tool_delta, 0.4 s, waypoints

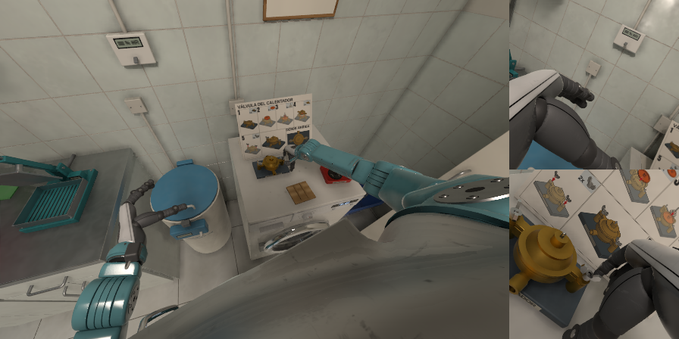R 169 651 565, -1 100 5, -25 -5 97, 54, tips 15 0 125, 15 94 125, 6 43 74. L -234 391 222, 46 33 83, 85 12 -51, 96, tips 15 12 123, 21 -106 124, 4 -106 125. Base. Camera 725, 0 78 62, 100 0 0

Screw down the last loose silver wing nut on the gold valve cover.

R498484499500500500501t501500500i500500500m500500500 B500500500
